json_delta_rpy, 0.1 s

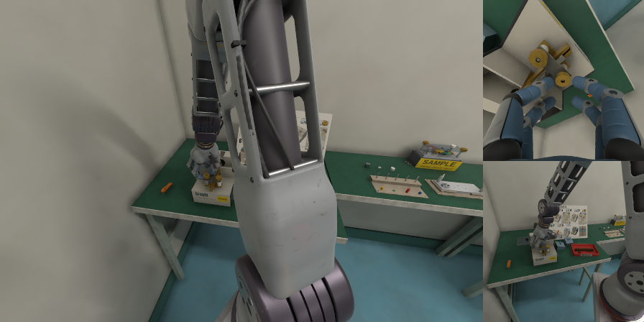R 730 -207 933, 28 -6 -96, 21 98 0, 28, tips 18 -22 146, 18 22 146, -18 21 147, -18 -21 147. Base. Head -50 37. Camera 270 123 1388, 51 -62 -60, -77 -64 0

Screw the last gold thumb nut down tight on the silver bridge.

{"arm": {"position": {"x": 0.1, "y": 1.4, "z": 0.0}, "rotation": {"roll": 0.0, "pitch": 0.0, "yaw": 6.5}}}
